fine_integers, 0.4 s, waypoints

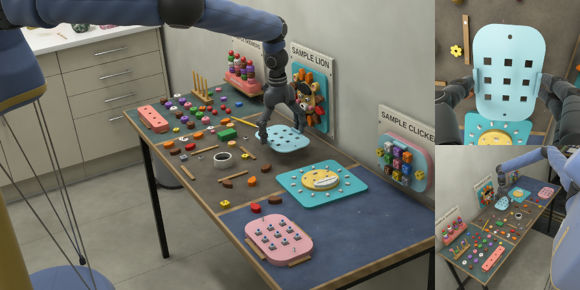R 684 -725 881, 0 0 -100, 96 -29 0, 118, tips 0 -72 177, 15 69 178, -15 69 178. Base. Camera -619 -1881 1735, 59 67 -45, 71 -70 -11
68420,-72454,88070,25218,18684,-5,11822,0,-7185,17718,1517,6891,17824,-1517,6883,17839,0,0,0

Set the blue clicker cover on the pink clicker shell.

57315,-81470,88718,25428,18499,-16,10330,0,-5026,17811,1517,5122,17925,-1517,5119,17938,6,5,7
